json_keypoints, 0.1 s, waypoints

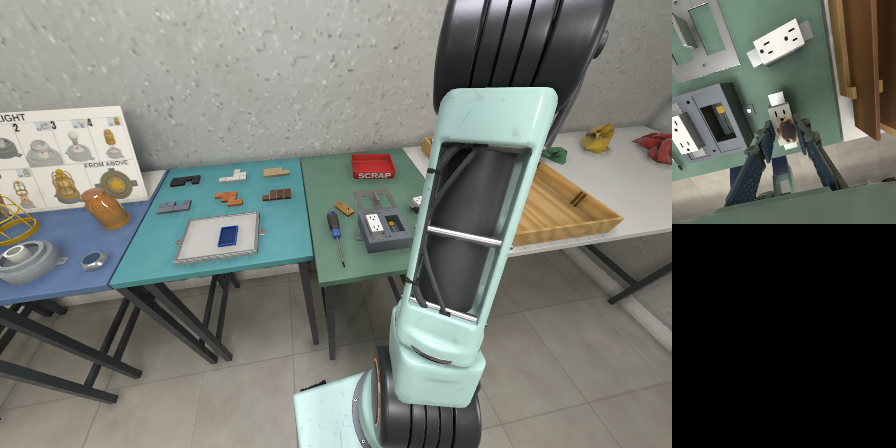R 397 -288 71, 0 0 -100, -9 -100 0, 32. Base. Camera -2 113 549, 68 -18 -71, -26 -97 0
{"arm": {"points": [397.2, -288.5, 191.4, 399.6, -261.9, 71.5, 394.7, -314.1, 71.3]}, "base": [0.0, 0.0, 0.000]}

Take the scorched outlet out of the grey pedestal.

{"arm": {"points": [396.9, -287.6, 171.7, 396.8, -278.1, 51.7, 395.1, -298.0, 51.8]}, "base": [-0.2, 0.3, 0.000]}
